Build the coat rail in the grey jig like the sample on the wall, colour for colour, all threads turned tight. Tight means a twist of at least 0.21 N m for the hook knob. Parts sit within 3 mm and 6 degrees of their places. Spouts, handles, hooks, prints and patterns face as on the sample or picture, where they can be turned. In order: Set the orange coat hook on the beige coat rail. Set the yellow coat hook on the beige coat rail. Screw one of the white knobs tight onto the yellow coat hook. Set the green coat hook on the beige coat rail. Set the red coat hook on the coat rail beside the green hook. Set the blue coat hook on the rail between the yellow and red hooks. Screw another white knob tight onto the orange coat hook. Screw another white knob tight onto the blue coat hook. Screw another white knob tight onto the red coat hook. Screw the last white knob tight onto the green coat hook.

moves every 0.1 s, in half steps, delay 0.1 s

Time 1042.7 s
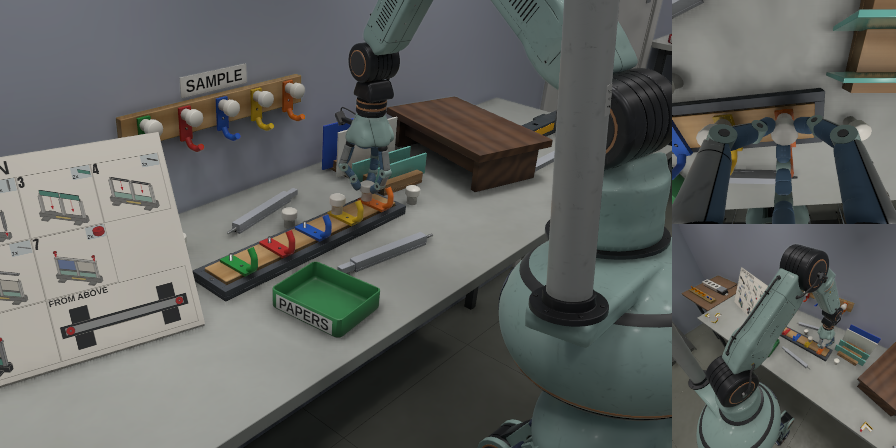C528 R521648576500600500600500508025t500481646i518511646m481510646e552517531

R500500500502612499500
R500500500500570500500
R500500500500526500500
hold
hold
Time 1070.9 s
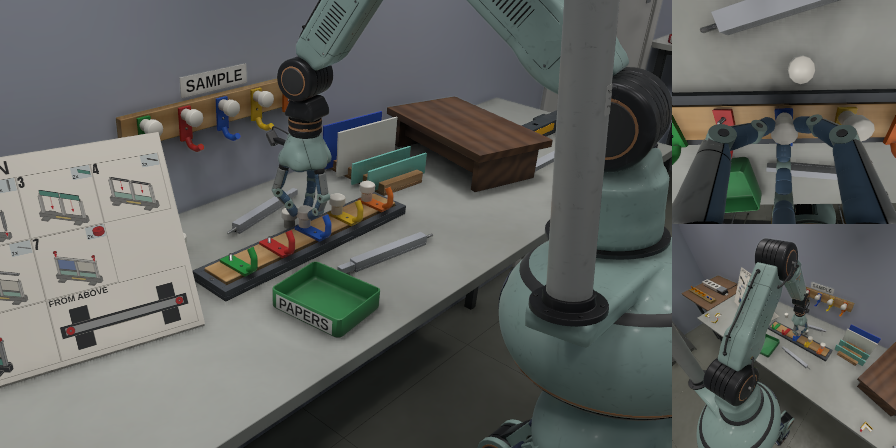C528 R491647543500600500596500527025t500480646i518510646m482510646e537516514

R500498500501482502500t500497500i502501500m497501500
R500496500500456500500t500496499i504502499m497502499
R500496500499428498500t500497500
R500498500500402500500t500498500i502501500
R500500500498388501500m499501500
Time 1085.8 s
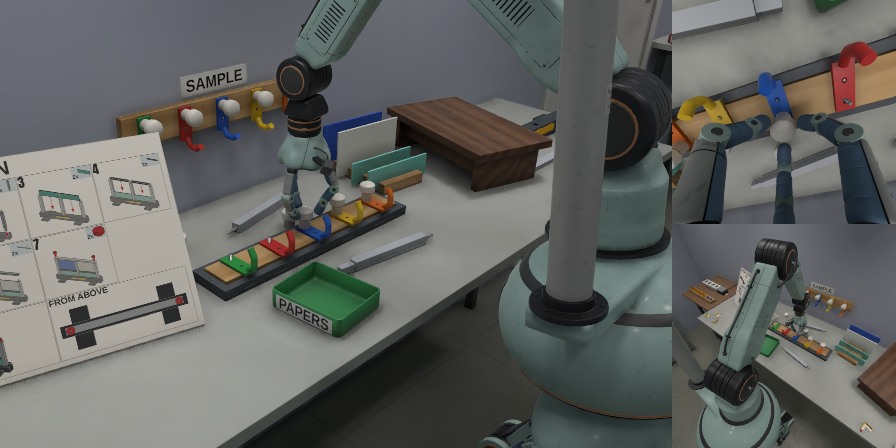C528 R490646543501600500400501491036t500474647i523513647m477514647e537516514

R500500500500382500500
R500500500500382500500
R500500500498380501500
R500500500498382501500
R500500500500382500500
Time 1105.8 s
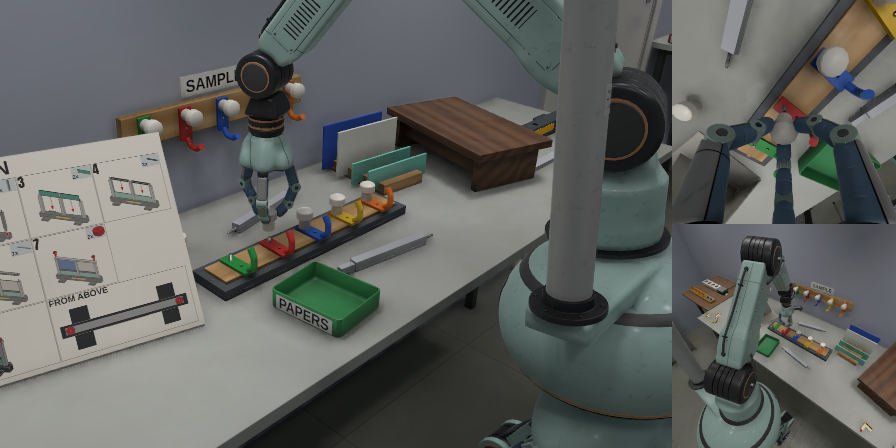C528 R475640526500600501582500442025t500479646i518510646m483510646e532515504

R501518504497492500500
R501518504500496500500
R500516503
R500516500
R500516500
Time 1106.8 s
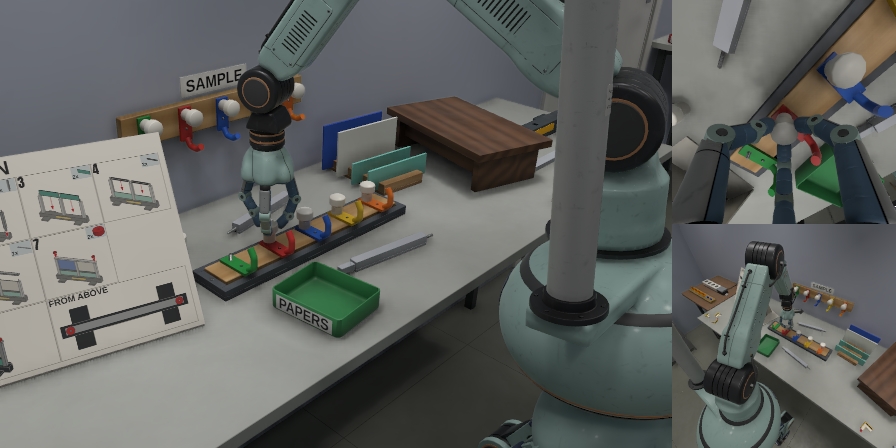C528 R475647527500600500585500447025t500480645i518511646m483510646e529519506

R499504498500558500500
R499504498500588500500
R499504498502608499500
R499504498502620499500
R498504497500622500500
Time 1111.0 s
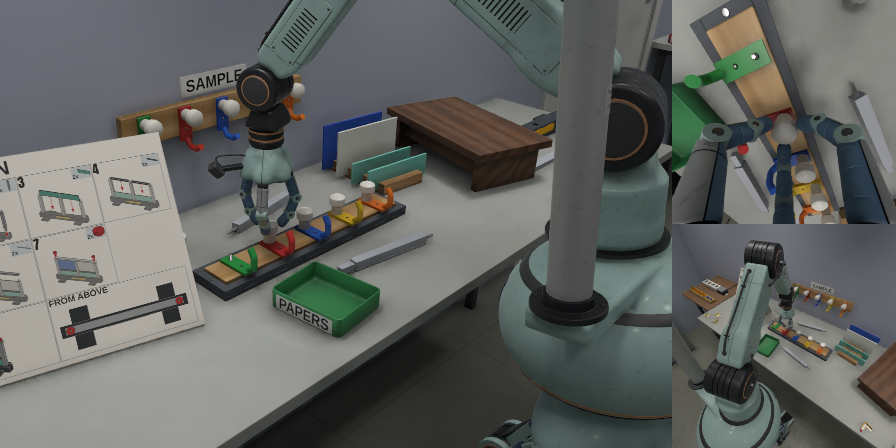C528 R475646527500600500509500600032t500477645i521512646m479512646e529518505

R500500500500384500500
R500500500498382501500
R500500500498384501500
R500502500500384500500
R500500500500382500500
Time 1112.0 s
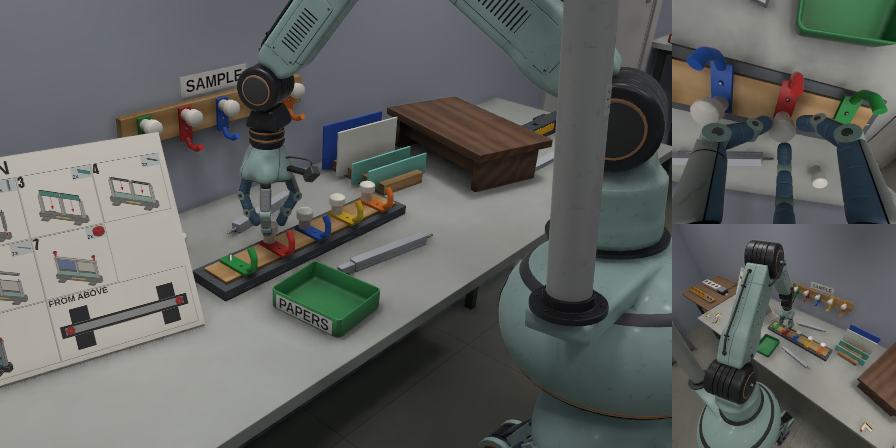C528 R475646527499600500420499440032t500476646i521512646m480512646e529518505

R498500501500384500500
R500500500499384498500t500502499
R500500500499384498500
R499500498498382501500t500501499
R499500498498384501500
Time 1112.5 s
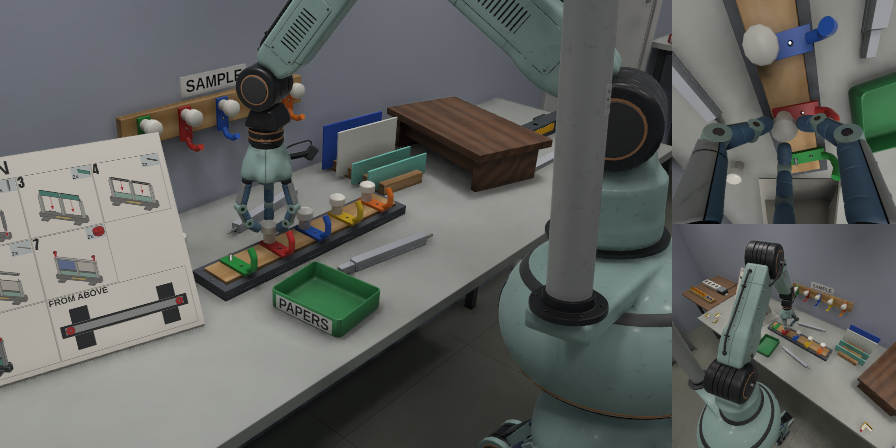C528 R475646527500600500516500401031t500477645i521512646m480512646e529519506

R500502500498382501500
R500504500500390500500
R500502500500430500500t500499500
R500500500
hold
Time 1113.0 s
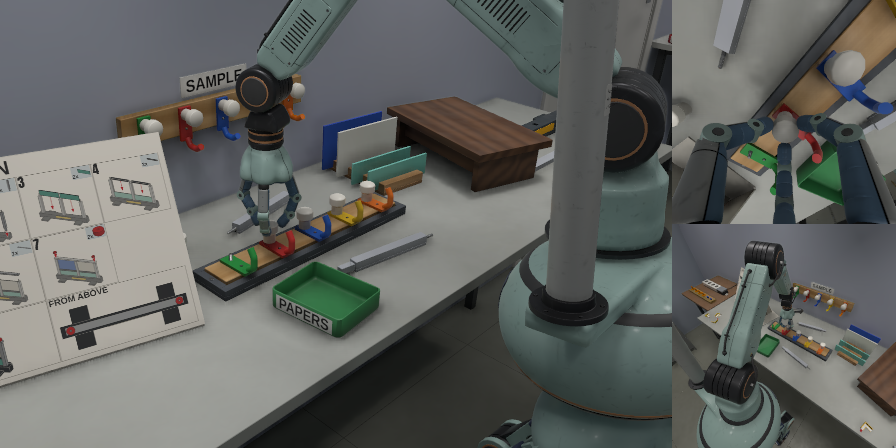C528 R475646527500600500585500447032t500477645i521513646m480512646e529519505

hold
R500502500t500501502i497498501m502498501
hold
R500502500500504500500t500502501i501500500m502498501
R500502500500512500500t500505500m504498500
R500502500500536500500t500505500m504497500
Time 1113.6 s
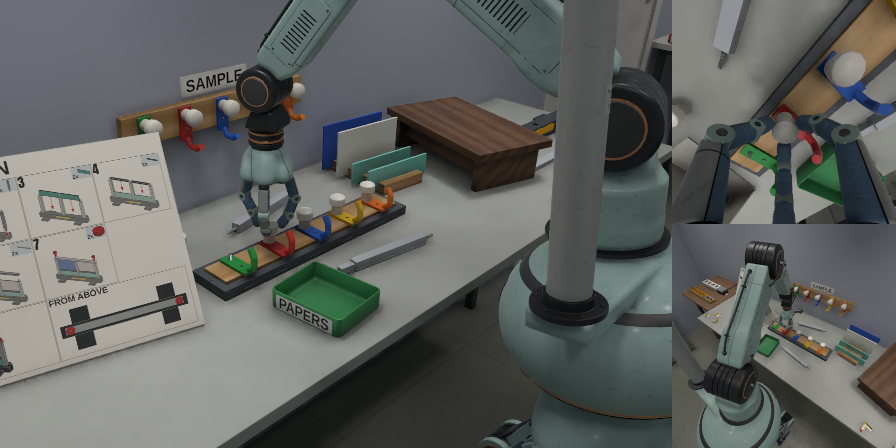C528 R475647527500600500584500445029t500478647i521512647m481511647e529519506

R500502500500564500500t500502499i496498499m503498499
R500502500500590500500t500508496i487493495m510493494
R502502499502610499500t500514493i480489491m517489490
R500502500502618499500t500516492i479489489m519488488
R500500500502620499500
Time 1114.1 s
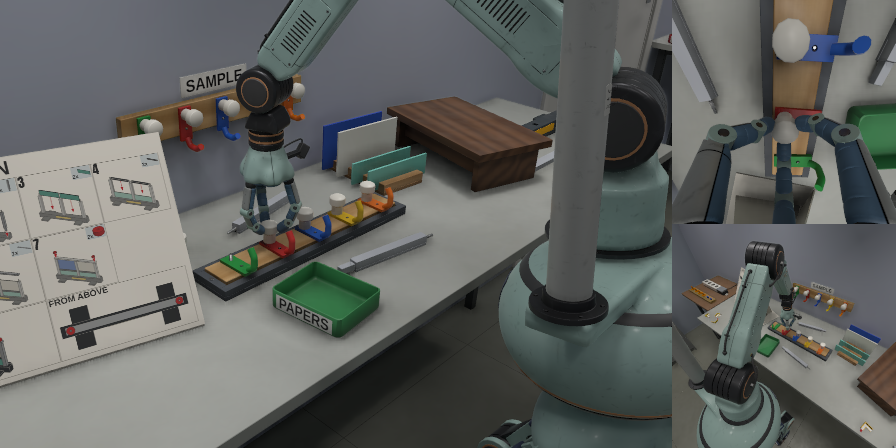C528 R475647527500600500522500403025t500480646i520511646m484509646e529519506

R500500500500620500500
R500500497500620500500m518490489
R500500497502620499500
R499500498502620499500
R498500497501620502500i482489490
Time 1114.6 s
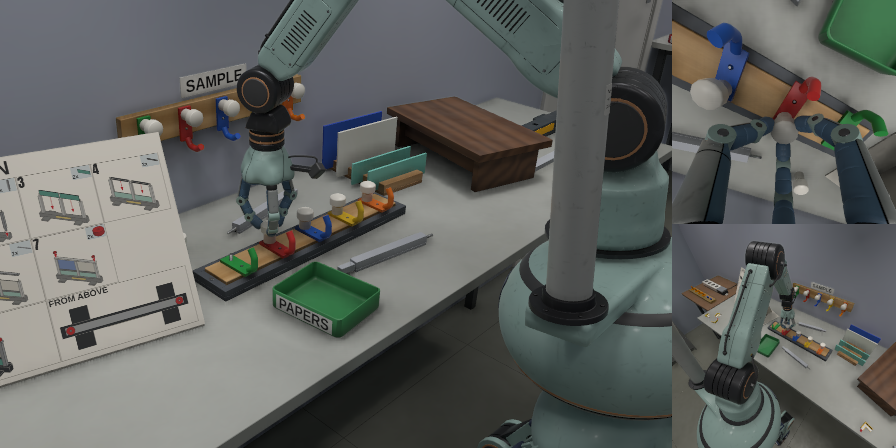C528 R475647527500600500422500437025t500479646i519511646m484508646e529519506

R498500497501620502500
R498500497500620500500
R498500497500620500500
R496500498502620499500
R495500496503622500500
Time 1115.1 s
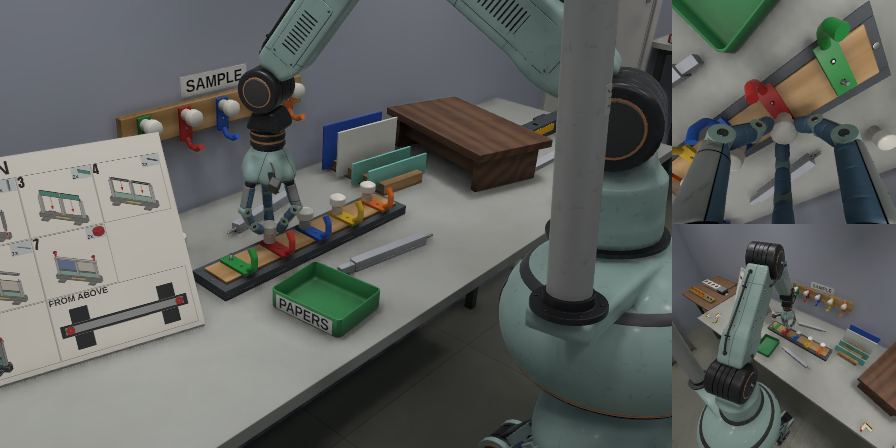C528 R476647527500600500409500542025t500479646i519511646m483508646e529519506

R495500496501622502500
R495500496501618502500t500517492i484488491
R494500499501618502500
R494500499501620502500
R494500499500620500500
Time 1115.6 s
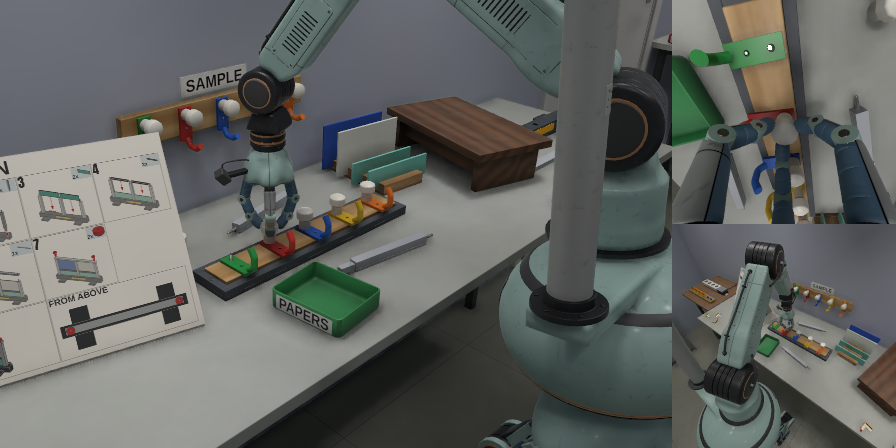C528 R476647527500600500500500600025t500480646i518511646m482508646e529519506

R494500499502620499500i485486491m521490489
R494500499503620500500
R496500501503612500500
R496500501501570502500
hold
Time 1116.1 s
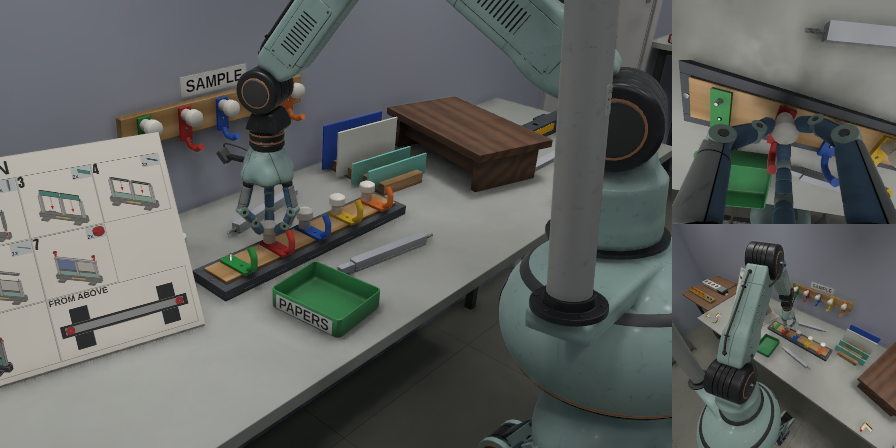C528 R475647527501600500587499550025t500480646i519511646m483509646e529519506

R496500501500504500500
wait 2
Rt499512494i487489493m514491492
R497498502t500504498i495496498m505497498
R497498502501492502500t500499500i501500500m499501500
R497496502501482502500t500497500i503501500m498502500
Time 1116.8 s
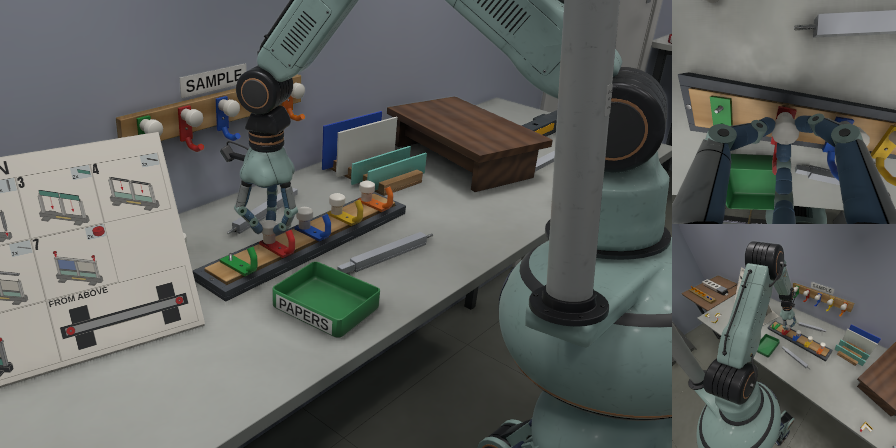C528 R475647527501600500589499545026t500480646i520511646m483510646e529519506

R497496500498456501500t500496500i504501500m498502500
R498496501498428501500t500497500
R500498500500404500500i500501500
R500498500500388500500i499500500m500500499
R500500500499382498500
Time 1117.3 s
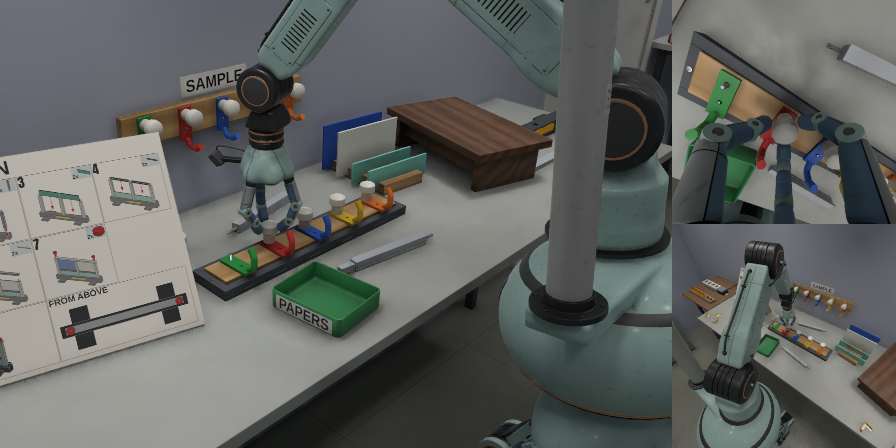C528 R475646527500600500556500583034t500476646i523513646m479512647e529518505

R500500500497382500500m501500499
R500500500498380501500
R500500500498380501500
R500500500500382500500
R500500500500382500500
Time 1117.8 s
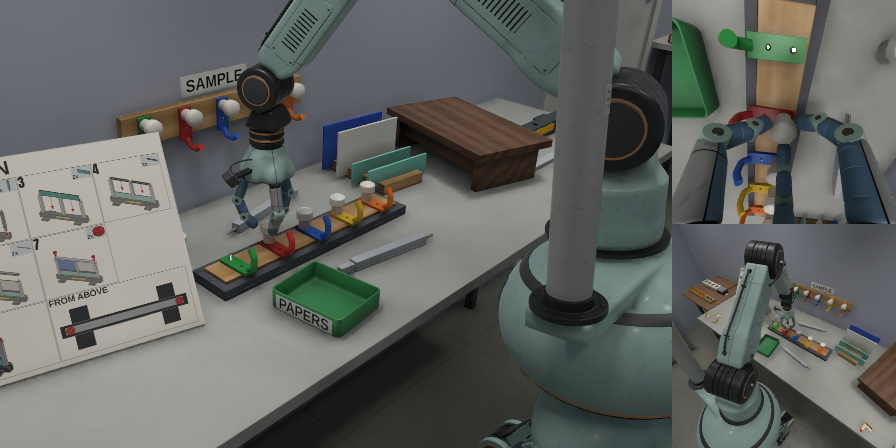C528 R475646527500600500460500592034t500476646i522513646m479512646e529518505

R500500500499380498500
R500500500497380500500m499501500
R500500500498382501500t500499500m498501501
R500500500500382500500t500498500
R500500500500380500500
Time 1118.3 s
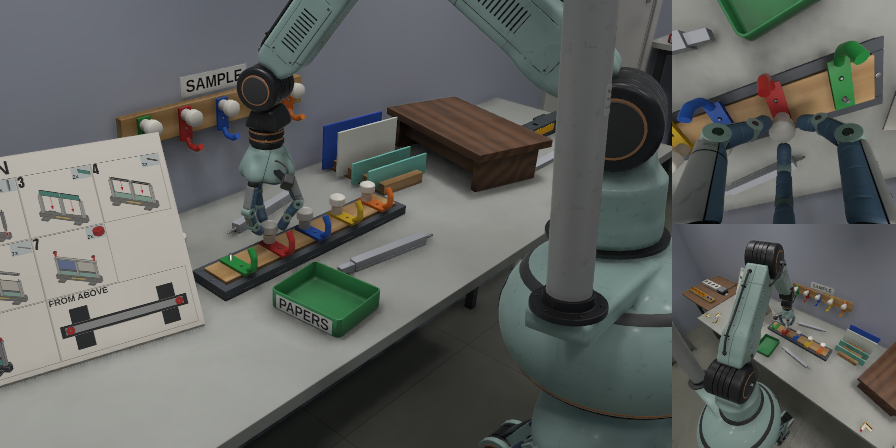C528 R475646527499600500400499494034t500475646i522513646m479513646e529518506

R500502500498380501500
R500500500498380501500i501500500
R500500500500380500500
R500500500500382500500
R500500500500382500500
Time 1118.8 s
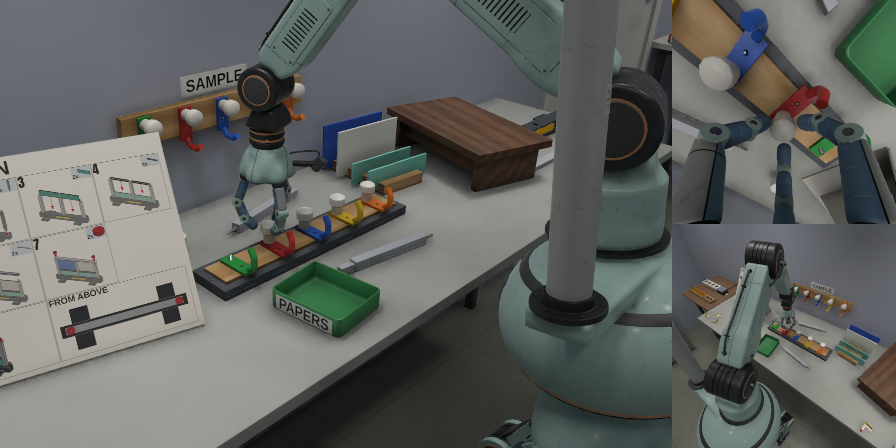C528 R475646527499600500462500408036t500474646i523513646m478513647e529518506

R500500500500382500500
R500500500500380500500
R500502500499380498500
R500504500497390500500
R500502500498432501500
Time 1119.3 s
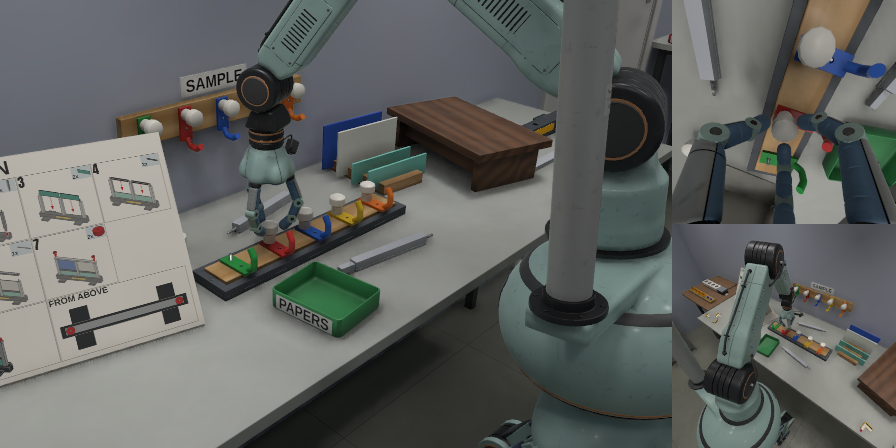C528 R475646527500600500557500418037t500474646i523513646m478513647e529519506

R500500500501476502500
R500500500500496500500
hold
hold
Rt500504500i496498500m504498500
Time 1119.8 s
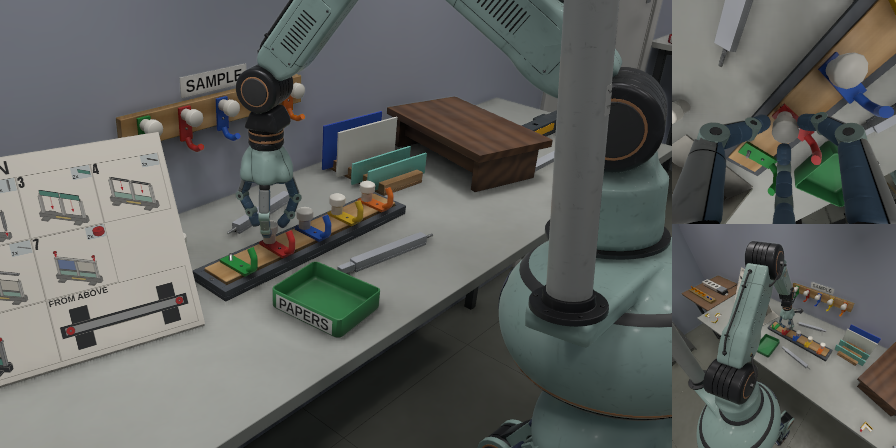C528 R475647527500600500586499448037t500474646i523513646m478513647e529519506

R500502500
R500502500500504500500i496498500m504497500
R500502500500512500500t500504501i500501500m504497500
R500502500500536500500m504497500
R500502500502564499500t500499500i499500500m501499500
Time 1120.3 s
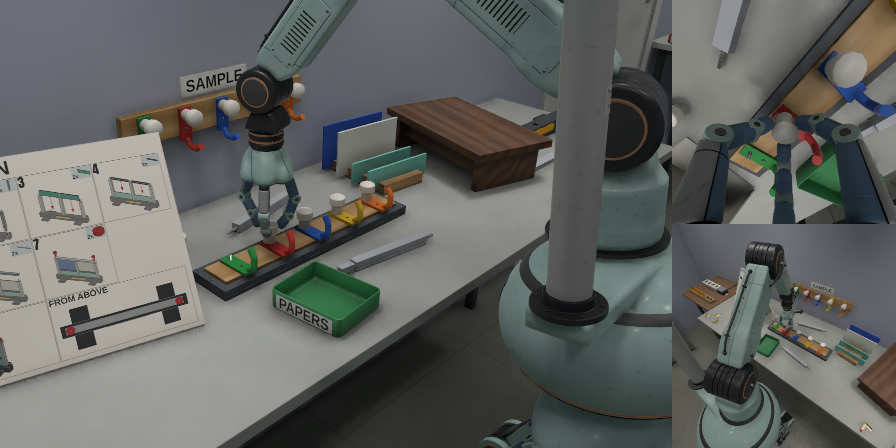C528 R475647527500600499583499445029t500478646i521512647m481511647e529519506

R500500500502590499500t500505497i490494496m508495496
R500500500503610500500t500511494i483490492m514492492
R500500500501618502500t500517492i479488489m520489488
R500500500500618500500
R500500500502620499500m518490489
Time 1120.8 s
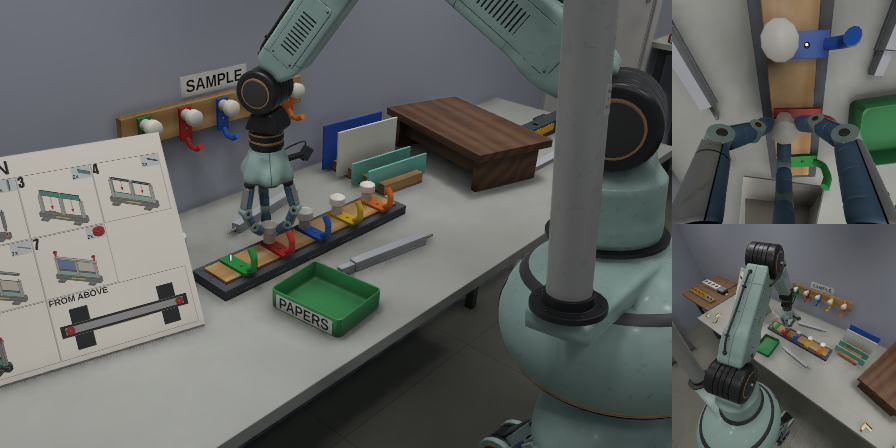C528 R475647527500600500513500401025t500479646i520511646m484509646e529519506

R500500500502622499500
R499500498500620500500
R499500498500620500500
R499500498502622499500
R499500498502620499500
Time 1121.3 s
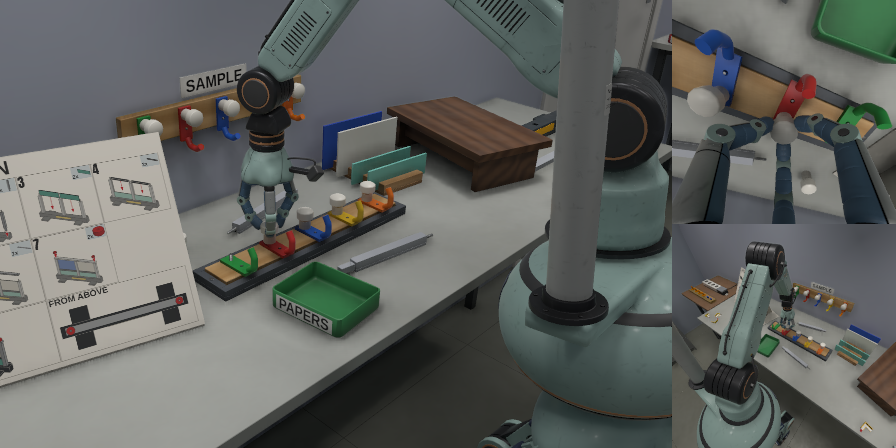C528 R475647527500600500416500446025t500479646i519510646m484509646e529519506

R498500497501622502500
R498500497501618502500
R498500497500618500500i483489490
R498500497502620499500
R496500498502622499500
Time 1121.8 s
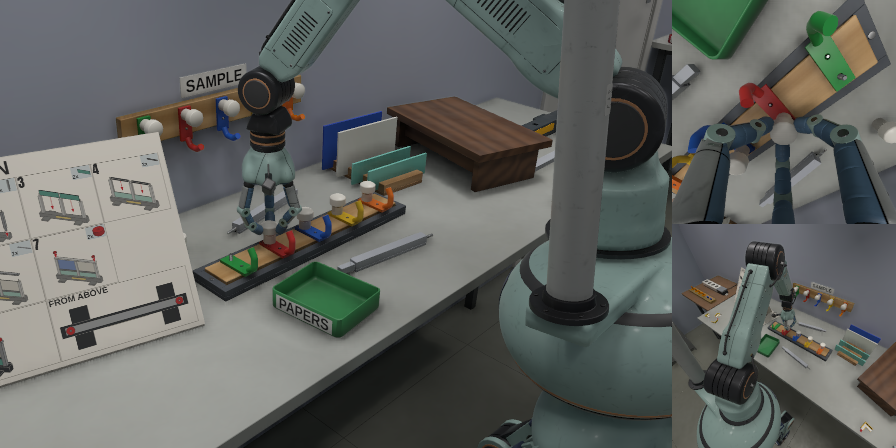C528 R475647527500600500414500551025t500479646i518511646m482508646e529519506

R495500496501620502500
R496498498501620502500i484487491m521492489
R496498498503620500500
R494500499502620499500
R494500499500620500500
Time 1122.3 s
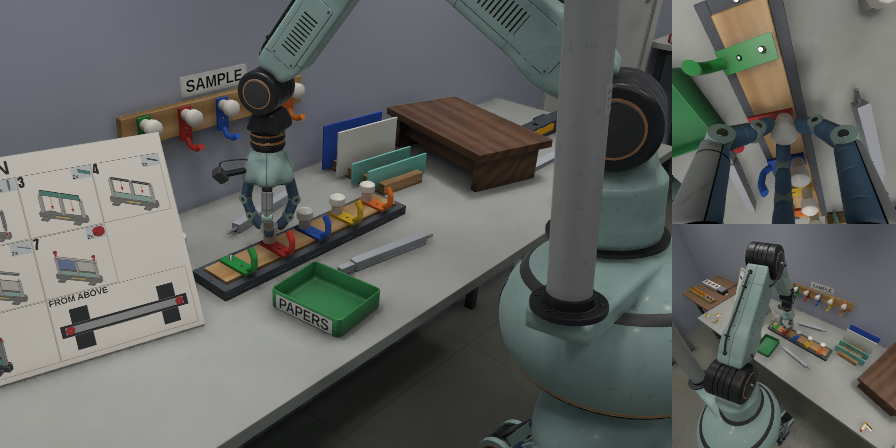C528 R476647527500600500509500600025t500480646i518511646m482509646e529519506

R494500499501618502500i484485490m521490489
R496500498503612500500
R497500500502570499500
R497500500500524500500
hold
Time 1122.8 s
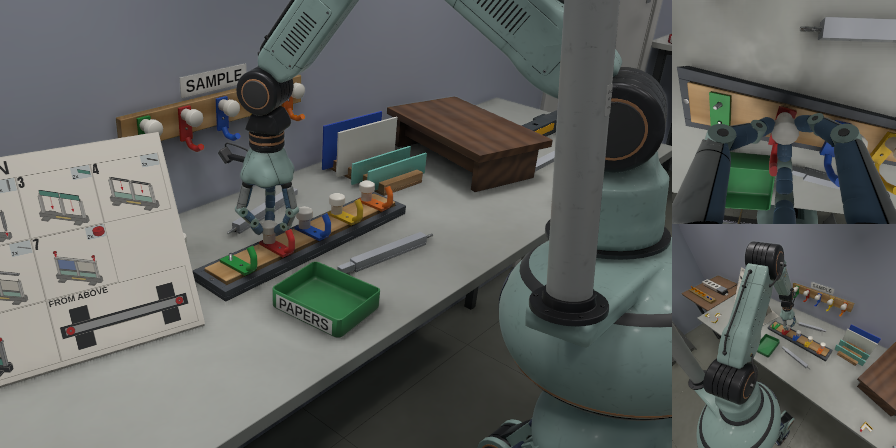C528 R475647527501600500587499549025t500480646i520510646m484510646e529519506

Ri481487489m518489490
Rt500511495i485490493m514492493
Rt500504498i495496498m505497498
R496498501t500499500i501500500m499501500
R496498501500494500500t500497500i503501500m498502500
R498498501500484500500t500496500i503501500m497501500
R500496500498456501500t500497500m499500499
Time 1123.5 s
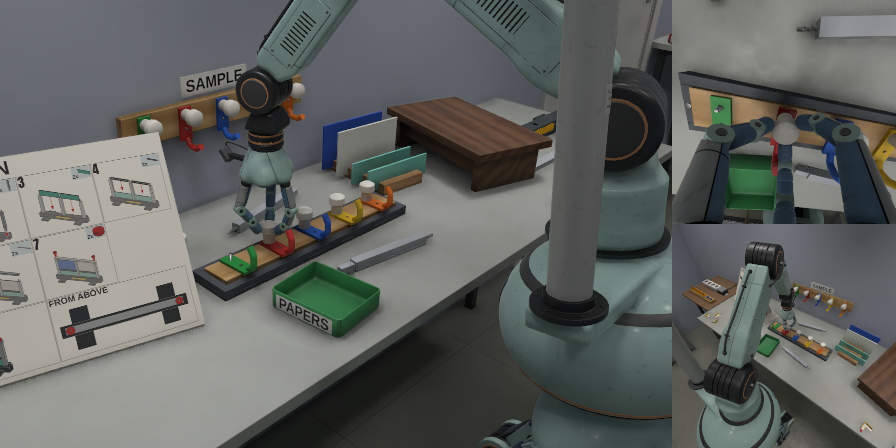C528 R475647527501600500588499548030t500478646i522511647m481512647e529519506

R500496500498428501500i501500500
R500496500500404500500m501500499
R500498500500390500500
R500500500498384501500
R500502500498382501500
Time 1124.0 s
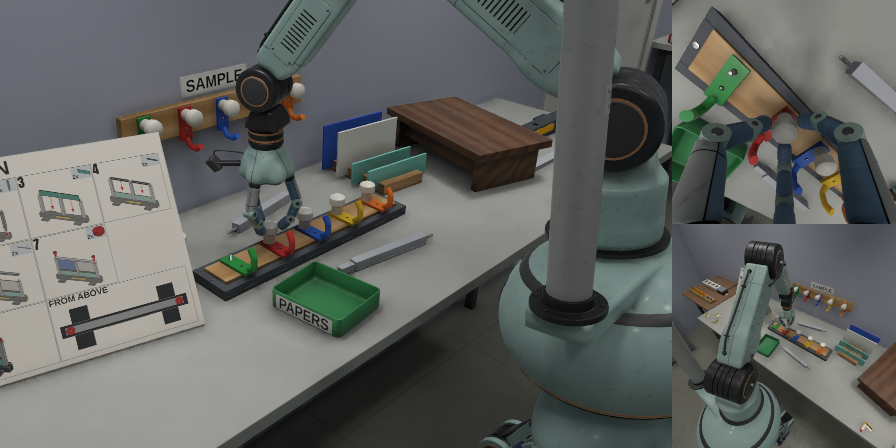C528 R475646527500600501535499594034t500475646i524512647m480513646e529519505

R500500500498382501500
R500500500499380498500
R498500501500382500500m502500499
R500500500498382501500
R500500500497382500500
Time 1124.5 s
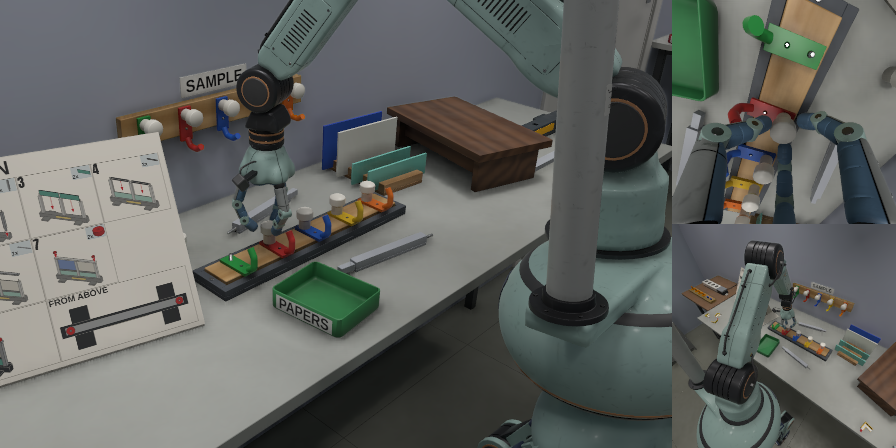C528 R475646527500600500432499573034t500475646i524512647m480513646e529519505

R500500500499382498500
R500500500500380500500m501500500
R500500500498380501500i499501500m498501501
R500500500498380501500
R500500500500382500500m497500501
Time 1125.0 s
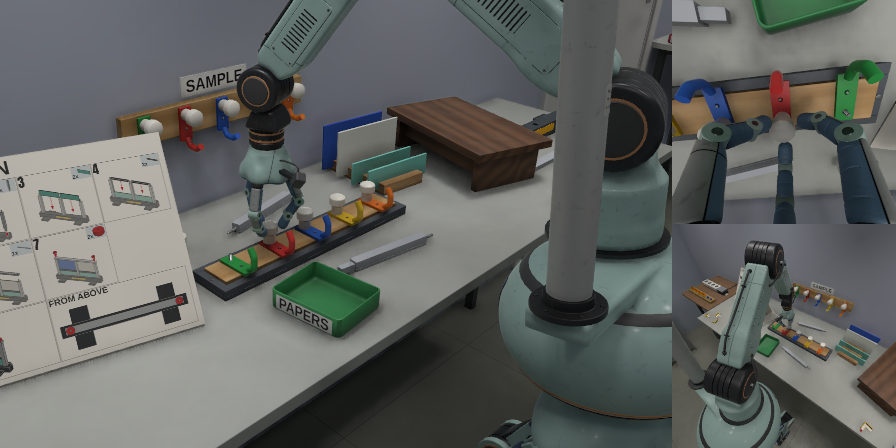C528 R475646527500600500404500472034t500475646i524512647m481513646e529519506

R500500500500382500500
R500500500500382500500m499500500
R500500500498382501500
R500500500498382501500t500499500
R500500500500382500500m499500500
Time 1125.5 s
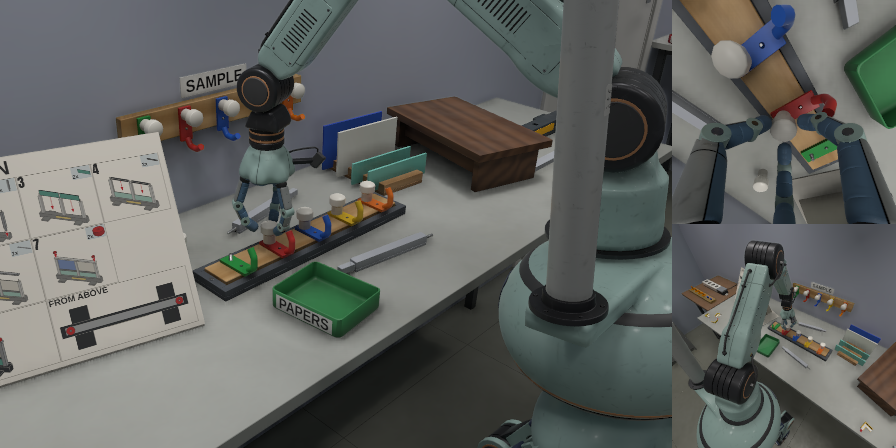C528 R475646527500600500483500402035t500475646i523513647m478513646e529519506

R500500500500380500500t500499501
R500502500500382500500
R500504500500390500500
R500504500500428500500
Ri500501500
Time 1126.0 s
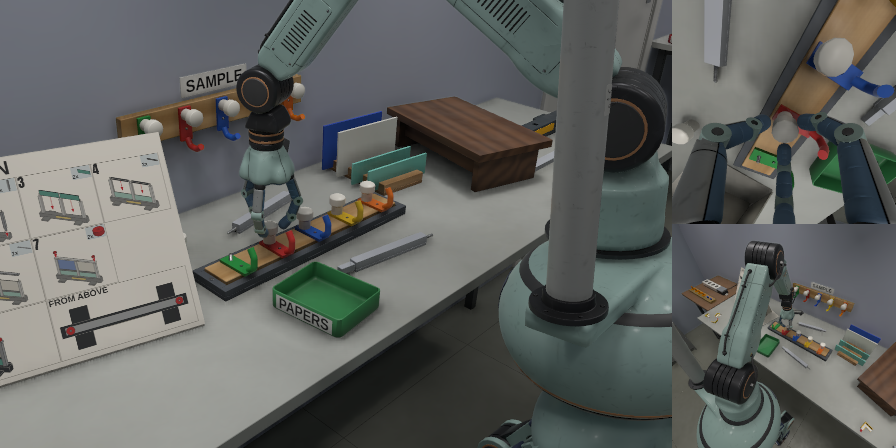C528 R475647527500600500579500438036t500474647i523513647m478513646e529519506

Rt500499500
hold
Rt500506500i495497500m504498500
Rt500506500
R500502500t500506500m504498500
R500502500500504500500t500506499i500500499m504497500
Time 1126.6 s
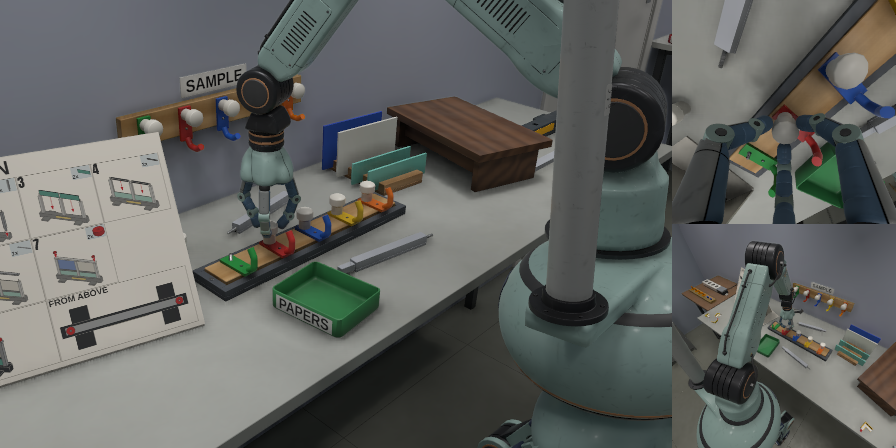C528 R475647527500600500585500448030t500478647i521512647m480512646e529519506

R499502498500512500500t500501499m504497500
R499502498500536500500t500506497i491495496m506496497
R500502500500564500500t500511495i483491493m512493493
R500502500500590500500t500512495i482490492m512493493
R500500500500610500500t500513495i482491492m513493493
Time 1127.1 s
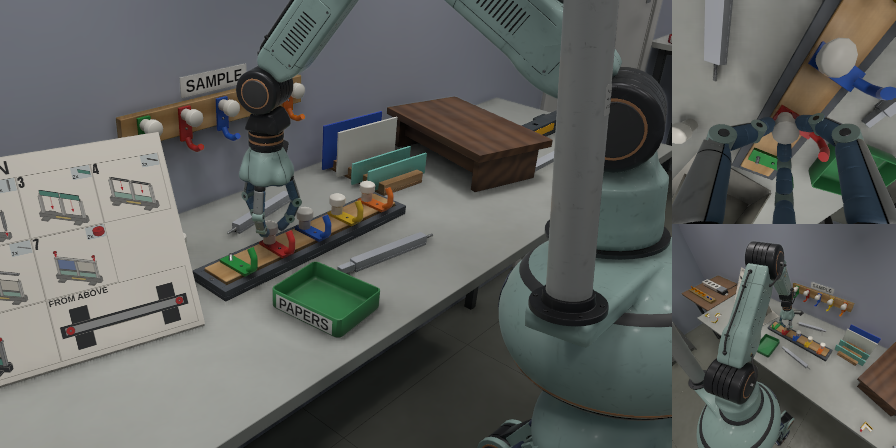C528 R475647527500600500574500432026t500480646i521511646m483510646e529519506

R500500500500618500500t500514494i480490491m515492492
R500500497502618499500t500516492i479489489m517491490
R500500497502620499500t500517492i478488488
R499500498500622500500
R499502498500622500500
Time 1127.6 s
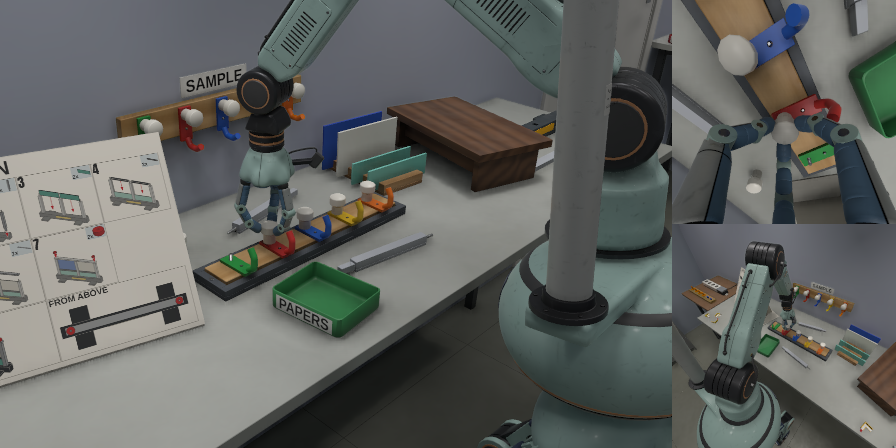C528 R475647527500600500469500405025t500480646i520510646m483509645e529519506

R498502497500618500500
R498500497500620500500
R498500497501622502500
R498500497503620500500
R497500495502620499500
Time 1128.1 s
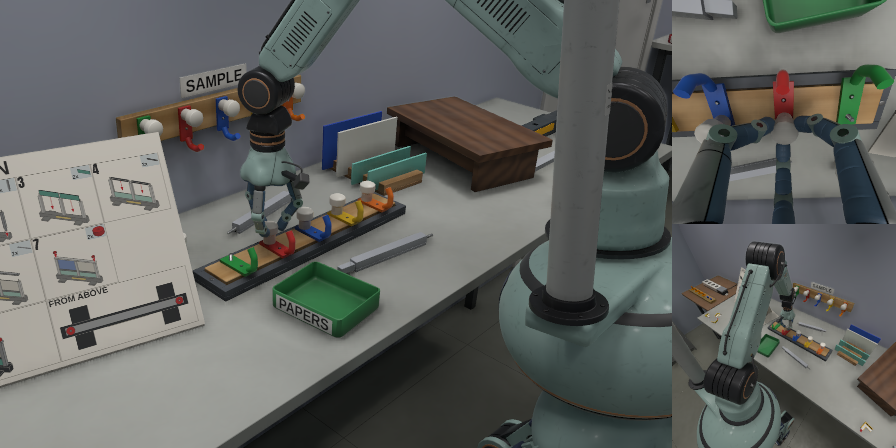C528 R475647527500600500401500488025t500480647i519510646m483509646e529519506

R495500496500620500500i480488489m519492490
R496500498501620502500
R496500498501620502500
R496500498503620500500
R494500499502620499500i482487490m521493489
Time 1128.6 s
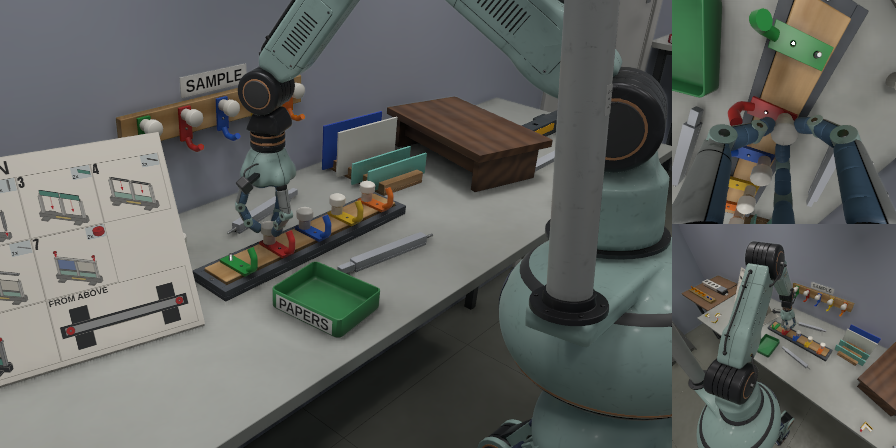C528 R476647527500600500445500584025t500480646i518511646m482509646e529519506

R494500499501618502500
R496500501501618502500
R496500501503622500500
R496500501502620499500i481485489
R496500501500612500500
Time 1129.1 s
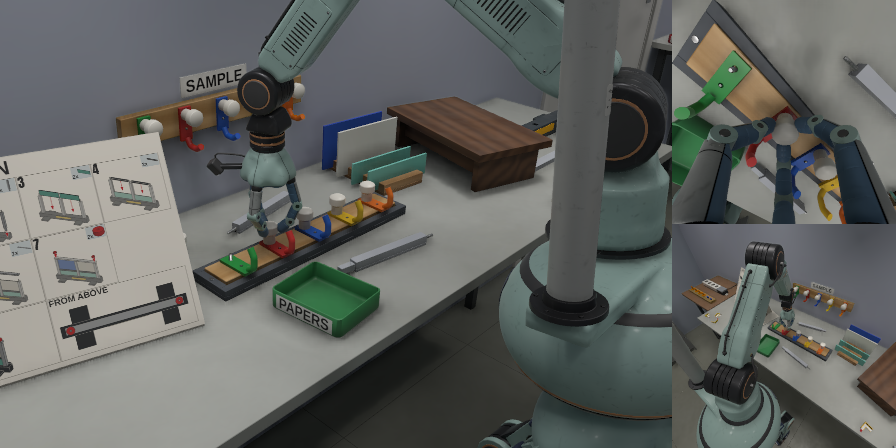C528 R475648527500600500552500586025t500481646i518512646m482510646e529519506

R498502501500572500500
hold
R498500501
hold
Rt500512494i485489492m516494492
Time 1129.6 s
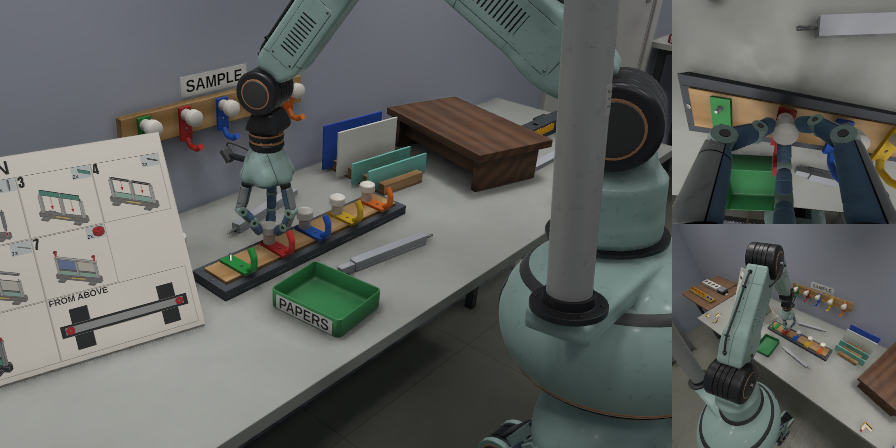C528 R475647527500600500588500547025t500481646i519511647m483510646e529519506

R498500501500500500500t500504498i495496498m506498498
Rt500499500i501500500m499500500
R498498501500494500500t500497500i502501500m497502500
R498498501500482500500t500495500i504502500m496502500
R500496500500456500500
R500496500500428500500t500498500i502501500
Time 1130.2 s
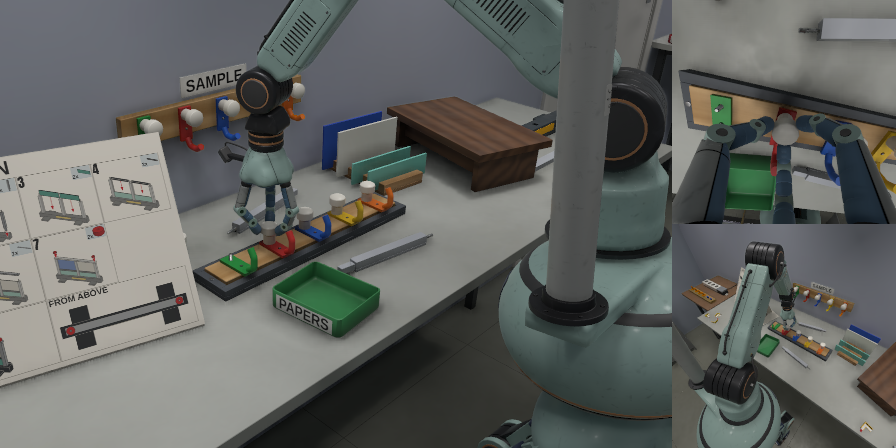C528 R475647527500600500586500552032t500478646i521513647m479512646e529519506

R500498500498404501500t500498500
R500500500498390501500
R500500500500384500500
R500500500500382500500
R500500500497382500500i500499500
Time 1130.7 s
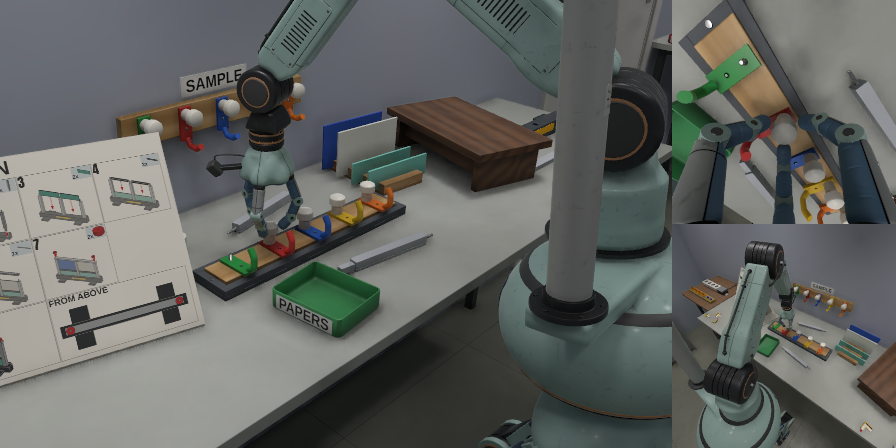C528 R475647527500600501514499599037t500474646i523514647m478513646e529519505

R500500500497382500500
R500500500500382500500
R500500500500380500500
R500500500498382501500
R500500500497382500500
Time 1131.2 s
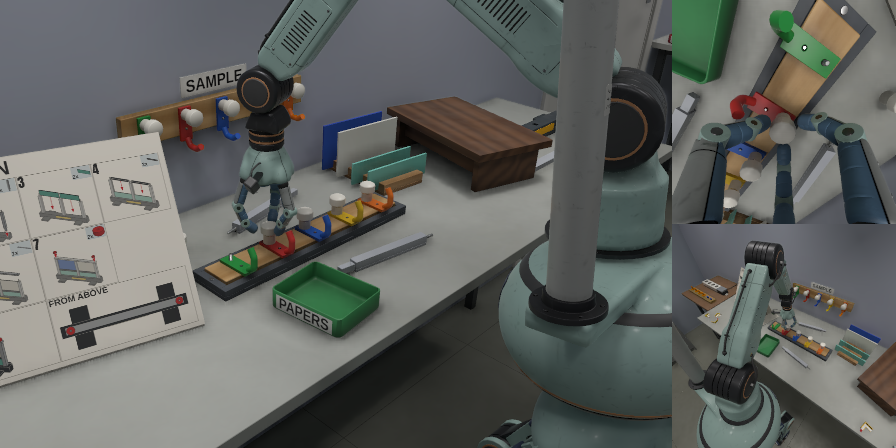C528 R475647527500600501418500557036t500474646i523513647m478513646e529519505

R500500500500382500500
R500500500500380500500
R500500500500382500500
R500500500498382501500
R500500500497382500500
